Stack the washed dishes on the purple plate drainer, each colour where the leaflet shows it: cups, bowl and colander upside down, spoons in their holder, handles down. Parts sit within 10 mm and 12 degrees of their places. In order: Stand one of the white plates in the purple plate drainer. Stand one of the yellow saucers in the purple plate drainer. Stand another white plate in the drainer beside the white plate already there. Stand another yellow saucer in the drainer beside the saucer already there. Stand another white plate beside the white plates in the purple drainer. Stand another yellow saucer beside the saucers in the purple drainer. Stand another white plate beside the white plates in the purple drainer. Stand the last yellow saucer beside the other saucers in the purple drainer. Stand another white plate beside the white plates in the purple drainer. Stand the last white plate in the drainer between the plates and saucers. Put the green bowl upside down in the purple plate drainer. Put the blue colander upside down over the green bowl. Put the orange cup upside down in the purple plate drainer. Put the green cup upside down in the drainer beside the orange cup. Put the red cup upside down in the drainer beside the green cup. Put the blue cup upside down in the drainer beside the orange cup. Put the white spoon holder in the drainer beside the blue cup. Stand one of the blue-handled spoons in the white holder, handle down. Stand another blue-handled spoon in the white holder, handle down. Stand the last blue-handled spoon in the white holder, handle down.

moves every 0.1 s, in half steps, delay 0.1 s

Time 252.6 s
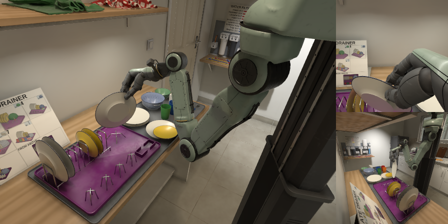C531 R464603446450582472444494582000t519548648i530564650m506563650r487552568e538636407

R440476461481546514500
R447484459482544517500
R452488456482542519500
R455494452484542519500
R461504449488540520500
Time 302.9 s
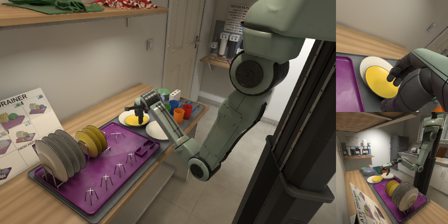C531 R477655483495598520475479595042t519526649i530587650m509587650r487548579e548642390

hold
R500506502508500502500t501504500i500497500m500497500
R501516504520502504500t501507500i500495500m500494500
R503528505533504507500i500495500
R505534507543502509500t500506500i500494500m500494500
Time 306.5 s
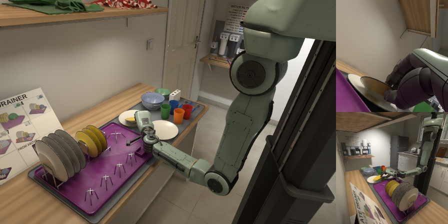C531 R475664490480559578485420557000t520545648i530564650m508565650r487549576e562644377

R480424465505508538500
R477426454488510549500t501511496i499493497m499493496
R472430445471510553500t501512496r500501499
R469436441461508551500t502513495i498492497m499492496
R464440438456504548500
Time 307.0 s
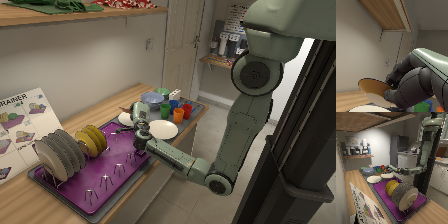C531 R468644478464555575524427564000t520546648i531564650m508564650r487549574e562644377

R461438433450502547500t502515495i498492497r500500498
R458436426444498544500t502516495i498491497
R455434421441492541500t502517494m500492496
R455438421442486535500t502518494i498490496
R460444427447484528500t502519493i498489496m499491496r500501499
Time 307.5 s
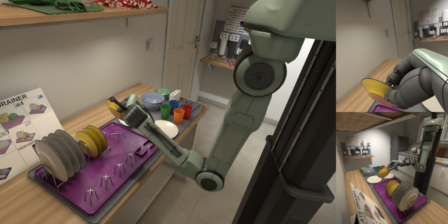C531 R456627457437564544543482588000t520546648i530564650m508564649r487550572e553643380

R466452438457484522500
R477466454471486512500t503521492i498489495m499491495r500501499
R487480473482490507500
R494490489t503523491i498488495m499490495r500500499
Rt503524490i497488495r500500498
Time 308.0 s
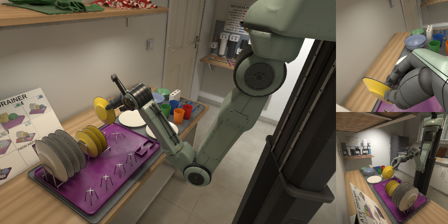C531 R449617443424562518534515593000t520546648i531563650m509563649r487551570e542641383

hold
Rt504526489m499489494
R497502495t504527489i497486494m499488494r500501499
R494504491498500502500
R489508483498498502500
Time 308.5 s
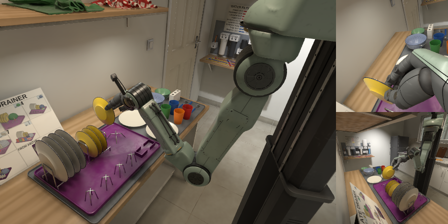C531 R448618443424563517534515593000t519546648i530563650m507563649r487551568e542641383

R483512474498498502500
R481516472498498502500
R484518476498498502500
R491518486
R495518495
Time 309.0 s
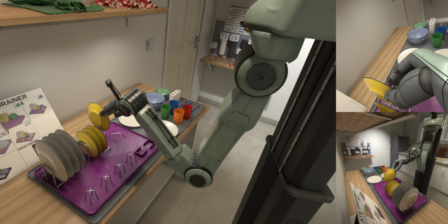C531 R444622436423562515532518593000t519546648i531563650m507563649r487552568e542641382

R500520500
R502524502500498500500
R502530502
R503534505
R503538505
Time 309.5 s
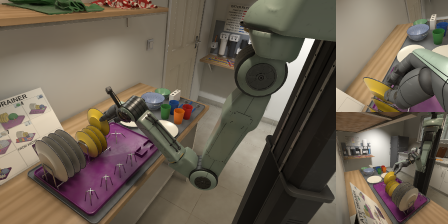C531 R443629437423562514531518593000t519546648i531563650m507563649r487552568e547642380

R503544505
R504546503
R504548501
R502544500
R502540500
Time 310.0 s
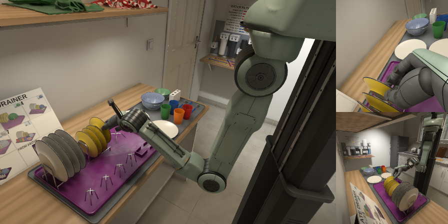C531 R444642438423562514531518593000t519546648i531563650m507563649r487552568e554643379

R500528500
R500516500
R502508500
hold
hold
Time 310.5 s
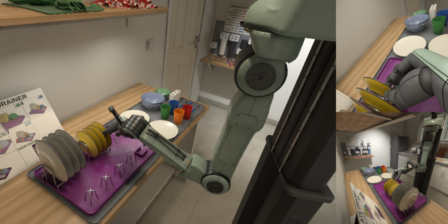C531 R444648438423562514531518593000t519546648i531563650m507563649r487552568e557644378

hold
Rt502514495i498493497m500494497
R500500500t501500500i500499500m500499500
Rt500499500i500501500m500501500
hold
Rt500500499i500501500m500501500
Ri500501500m500501500
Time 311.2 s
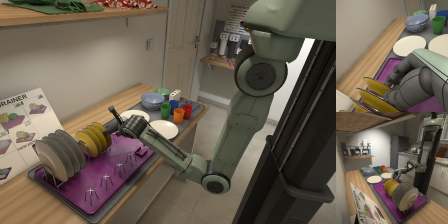C531 R444648438423562514531518593002t520544649i531565650m507565650r487552568e557644378

Rt500496500i500506500m500506500r500500501
Rt500494500i500508500m500507500r500498505
Rt500493500i500506500m501506500r500499506
Rm501503500r500499506
Rt500495501r500499506
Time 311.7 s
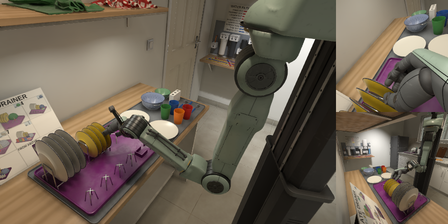C531 R444648438423562514531518593013t520540648i531573650m507572650r487550573e558644378

Rr500498505
R503494496
R509488494t499495502r500499502
R517480489
R526468485
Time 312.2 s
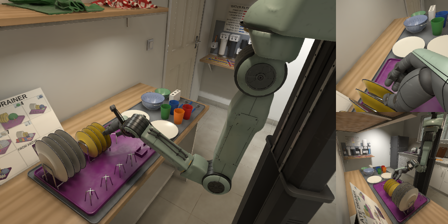C531 R446646437423562514532518593015t519538649i531573650m508572650r487548579e558644377

R537464489501500496500
R544468505502496488500t500502500
R549480532507490477500t501504499
R550498563510486463500
R551510582511480455500
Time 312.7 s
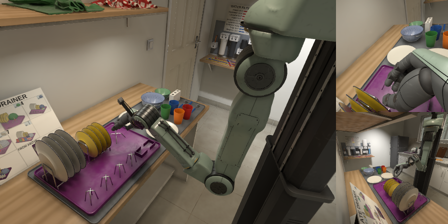C531 R458639440431571513528511595016t519538649i531573650m508572650r487548580e561644377

R550518588511476453500t500501500
R549520590510476453500
R547520589507474455500
R547520589507470456500
R547520589507466456500
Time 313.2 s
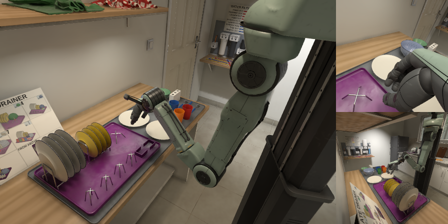C531 R473645464465594506505496600014t520539649i531573650m508572650r487548580e552643384

R547520589504464458500
R547518589502462460500
R547518589500460461500
R547520589500458461500
R547520589499454463500
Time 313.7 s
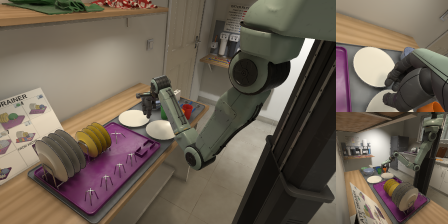C531 R489651489503600501466500594014t520539649i531573650m508572650r487548580e545639400

R548518587499452467500
R537512569499462475500
R524508544501474486500
R513502519501486494500
hold
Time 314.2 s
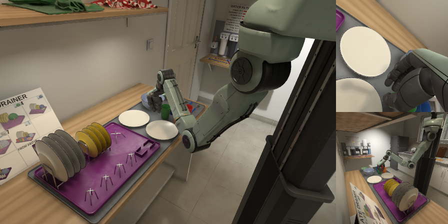C531 R500655508526597504437514577014t520539649i531573650m508572650r487548580e542633416

hold
R498502500
Rt500499500i500501500m500502500
R500510500t500496500i500505500m500505500
R500520500498502498500t500492500i500508500m500508500
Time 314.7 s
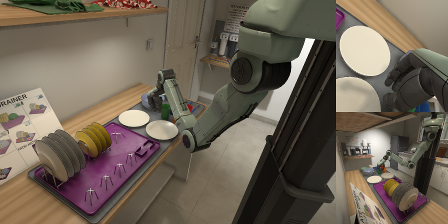C531 R500655508525597504437513576015t520539649i531573650m508573650r487548580e543633417

R500538500t500490500i500510500m500510500
R498552500498500498500t500490500i500510500m500510500
R498556500498500498500
R500550500498500498500
R502540498
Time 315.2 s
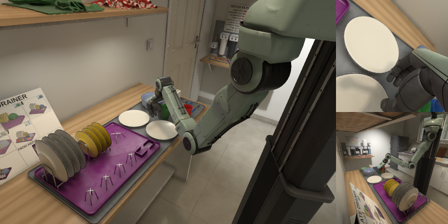C531 R500667508528596502438517576041t519527649i531586650m508586650r487548580e543634415

R503530496
R506520493
R508510489
R513504484
R518502479
